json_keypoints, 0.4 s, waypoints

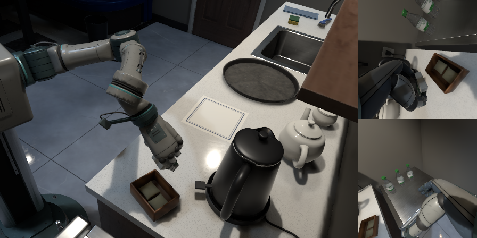R 498 -72 297, 33 58 -75, 70 -68 -21, 93, tips 15 -10 122, 21 103 119, 4 105 123, -13 105 119, -28 101 98. L 611 275 113, 1 42 -91, -98 19 8, 19, tips 15 -18 122, 16 -72 123, 7 -33 70, -8 -29 64, -17 -31 57. Camera 925 -83 673, -48 58 -65, 71 70 11
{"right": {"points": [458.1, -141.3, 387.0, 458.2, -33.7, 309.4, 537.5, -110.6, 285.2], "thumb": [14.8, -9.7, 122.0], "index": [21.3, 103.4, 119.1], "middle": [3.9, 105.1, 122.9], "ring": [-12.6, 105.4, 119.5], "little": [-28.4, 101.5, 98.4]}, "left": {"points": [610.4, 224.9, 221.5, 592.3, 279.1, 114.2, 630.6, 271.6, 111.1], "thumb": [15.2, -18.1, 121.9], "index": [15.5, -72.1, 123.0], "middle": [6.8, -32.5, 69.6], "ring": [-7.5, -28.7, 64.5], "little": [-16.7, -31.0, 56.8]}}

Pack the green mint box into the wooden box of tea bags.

{"right": {"points": [458.7, -141.2, 386.9, 458.7, -33.5, 309.4, 538.0, -110.4, 285.1]}, "left": {"points": [632.1, 146.7, 176.6, 625.3, 225.1, 85.3, 649.2, 223.4, 85.1], "thumb": [16.2, -30.7, 119.6], "index": [16.6, -61.5, 121.7], "middle": [6.7, -32.7, 69.5], "ring": [-7.7, -29.0, 63.0], "little": [-16.1, -31.0, 57.7]}}
